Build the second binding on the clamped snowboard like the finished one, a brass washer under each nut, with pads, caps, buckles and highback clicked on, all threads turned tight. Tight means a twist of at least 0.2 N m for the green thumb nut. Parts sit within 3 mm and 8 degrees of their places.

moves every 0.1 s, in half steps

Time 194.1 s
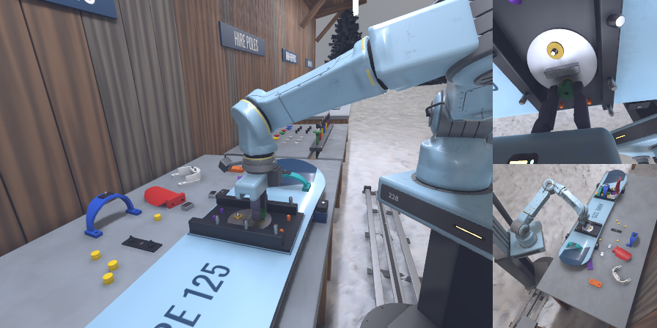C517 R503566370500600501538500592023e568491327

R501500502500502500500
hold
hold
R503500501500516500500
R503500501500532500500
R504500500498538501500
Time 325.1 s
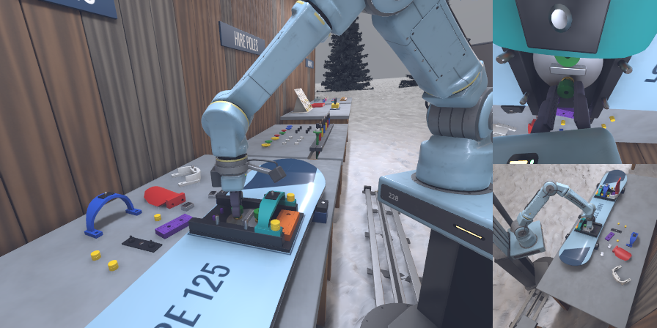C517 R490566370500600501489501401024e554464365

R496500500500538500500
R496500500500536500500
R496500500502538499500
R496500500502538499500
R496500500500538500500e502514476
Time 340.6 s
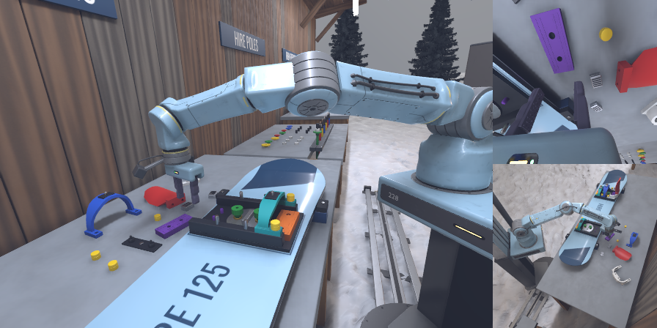C517 R452569399500600499421500561050e530503378

R497536502
R497512499498500501500
hold
hold
R502520496502500499500
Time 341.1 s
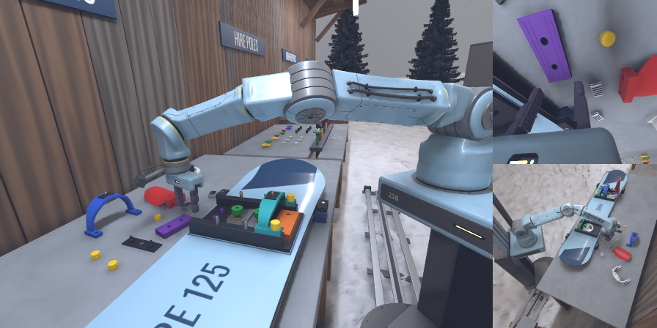C517 R452574399499600499421500561050e529506379

R506538494
R503542494501502497500
R502528496
R503516501
R502504499
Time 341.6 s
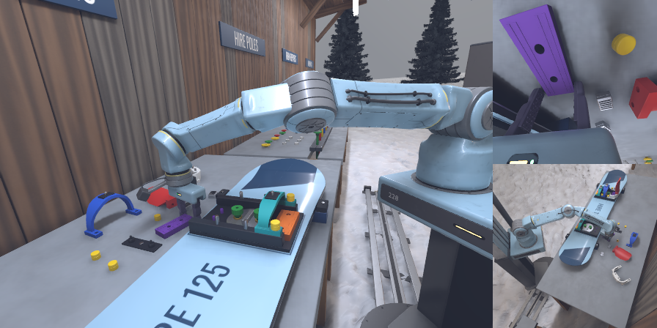C517 R453582398500600500422501562050e529511378

hold
R500500500500500500481
R500500500
hold
hold
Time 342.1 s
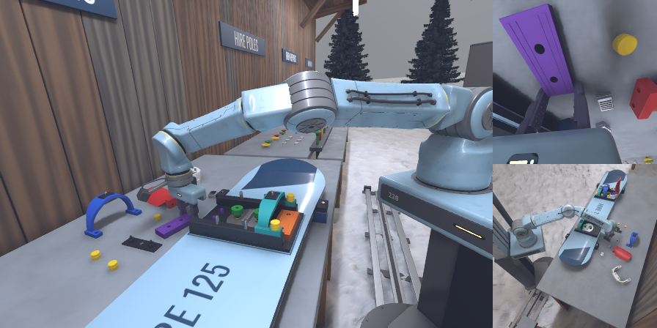C517 R453582398500600500422501562039e529511378

hold
hold
hold
R500500500500500500490
hold
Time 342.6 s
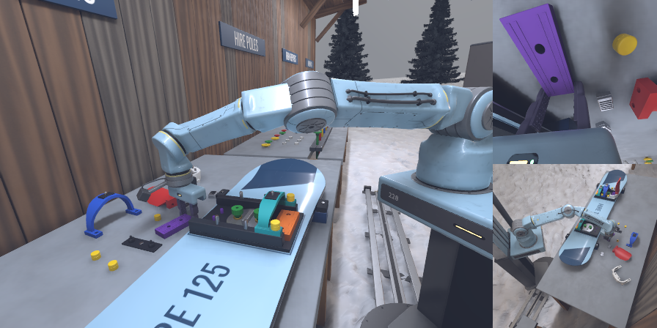C517 R453582398500600500422501562038e529511378

hold
hold
hold
R498470497501496502500e506488490
R496438489499492503500
R491424468498482505500
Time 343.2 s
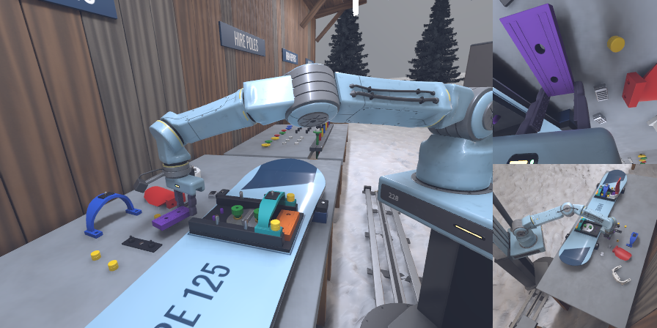C517 R452574396499600499419500559038e530507377

R482428448500472509500
R473440424502458515500
R467456410502448520500
R464464403505444520500
R464470403505444520500
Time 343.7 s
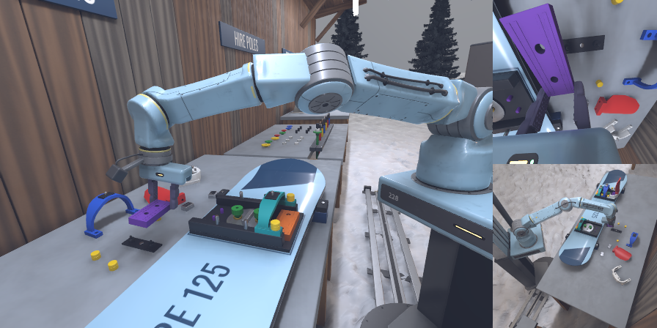C517 R444560374484599498403485518038e533500371

R466488409506448519500
R470510423508456518500
R480534449505472513500
R491546480501488506500
R497534495
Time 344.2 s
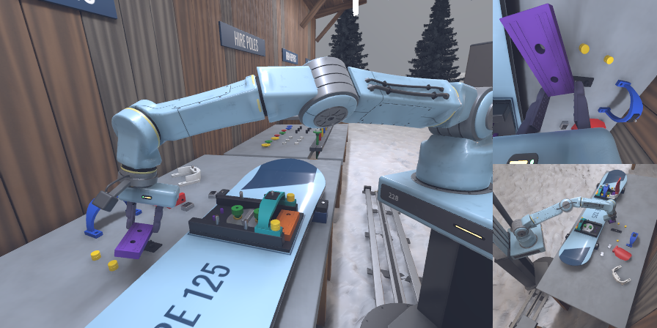C517 R439566360474596496404474489038e533506367

hold
hold
hold
R506506490502518499500
R512514481503532498500
R510530481503526498500
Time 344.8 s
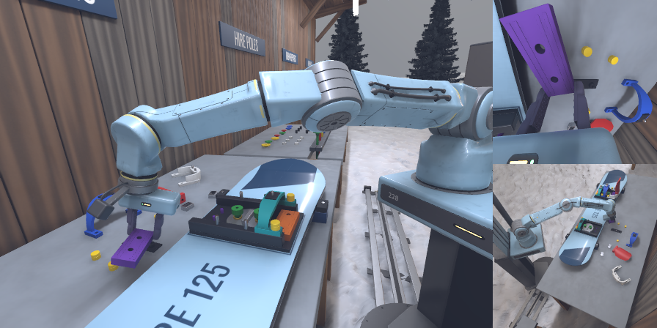C517 R440568357474597500403474500038e534508364

R505542493502514499500
R502550499
R501546497500498500500
R499530498500490500500
R498508497500480500500
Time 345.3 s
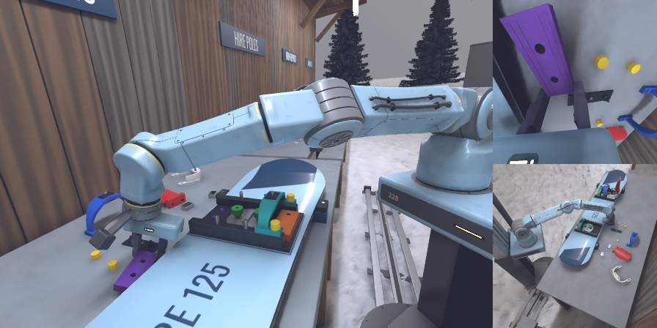C517 R441580356475597502403475503038e534515363

R501498493500476500500
R502498492500476500500
R501500490500474500500
R503500489500472500500e502498499
R504502486500470500500
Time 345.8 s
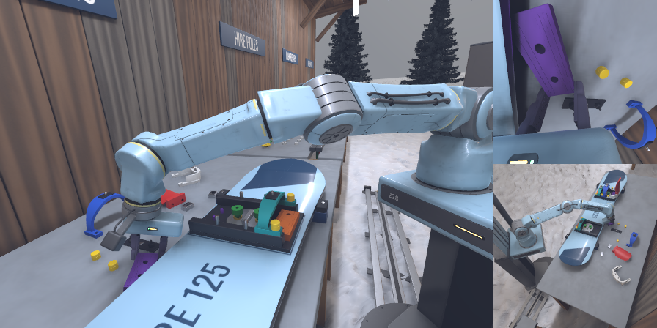C517 R441579354475597495405475480038e534513363

R505500484500466500500
R505498484500464500500
R506500483500464500500
R509500479500464500500
R509500479500464500500
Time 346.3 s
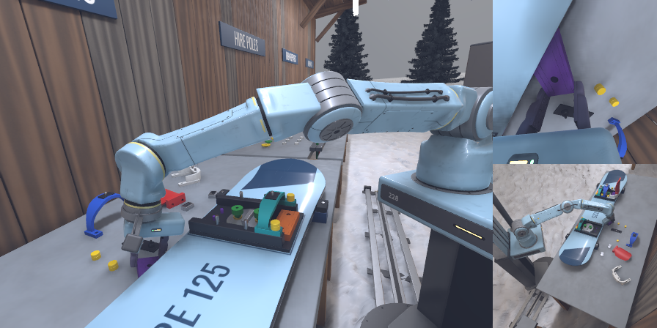C517 R443579349478597487417475450038e533512364

R509498479500464500500
R510500481500464500500
R511500480500464500500
R512500481500464500500
R512500484501464502500
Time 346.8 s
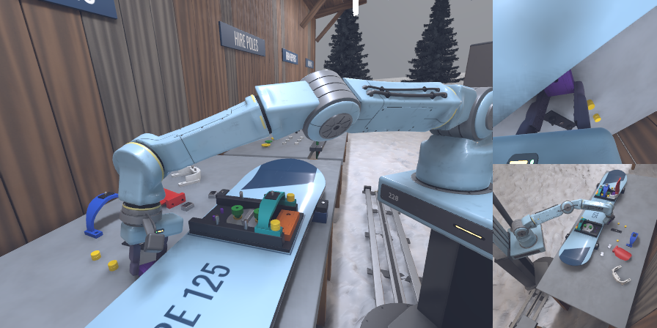C517 R446579344483597481439474425038e533511365

R510500490501464502500
R510500494500466500500
R511500499500464500500
R510500506500464500500
R510500513502464499500
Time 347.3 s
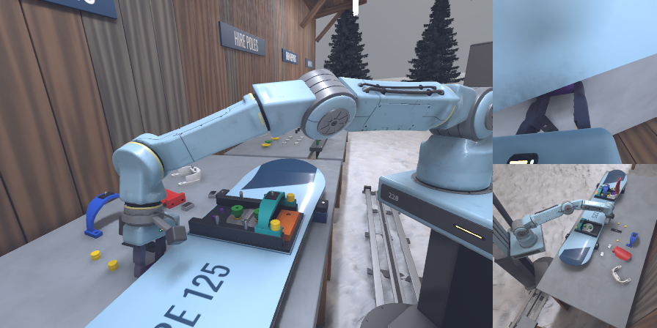C517 R449579343490597476468474409038e532511368

R508500523502466499500
R511500531500466500500
R509500541500474500500
R510500545500482500500e495484512
R505500545500488500500
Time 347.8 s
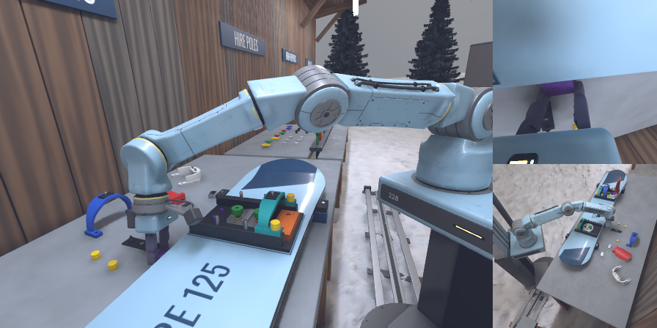C517 R451579352497597475493474404038e531508372

R504500544500490500500
R503500546500488500500
R503500546502486499500
R503500546502484499500
R503500546500484500500
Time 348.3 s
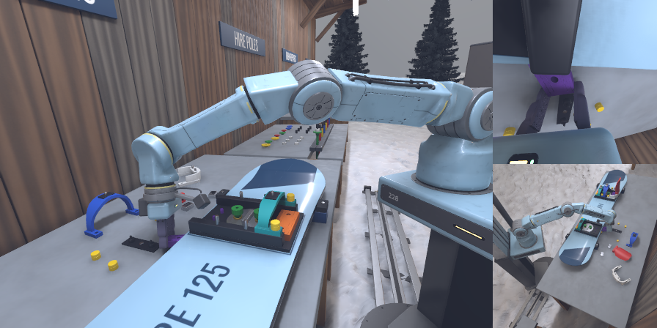C517 R452579364501597475505475403038e530505378

R502500547500484500500
R499500547500484500500
R496500546500486500500
R495500544500488500500
R494500542500488500500
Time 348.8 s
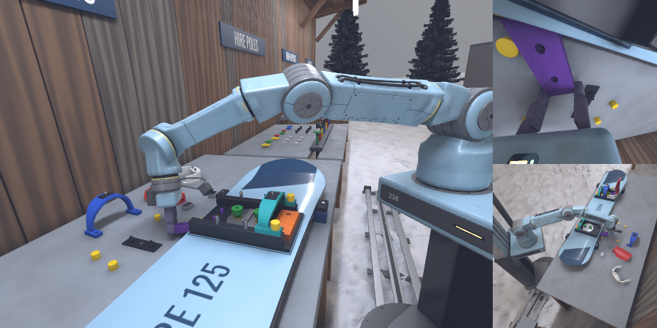C517 R451579377504597475518474405038e528506387

R493500541500490500500
R486488520
R481474499
R486464492
R494462497
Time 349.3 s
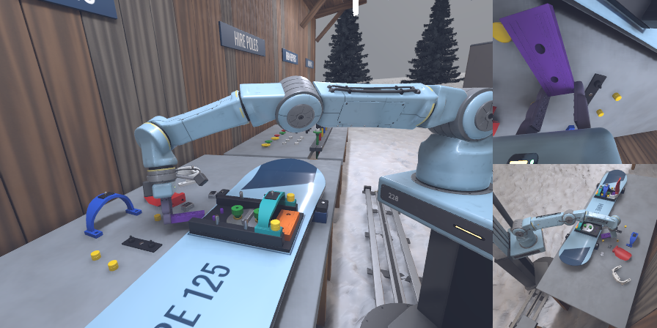C517 R448575381505597475522474406038e526512393

R497474499
hold
R500500500
hold
R501496497501498502500
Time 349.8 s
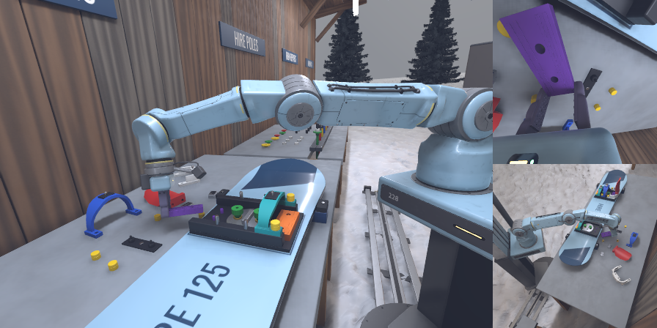C517 R448571381505597475522474406038e526511393

R502484492506490503500
R505472485512480505500
R507490475521464509500
R508518466529454511500
R508540466527456508500
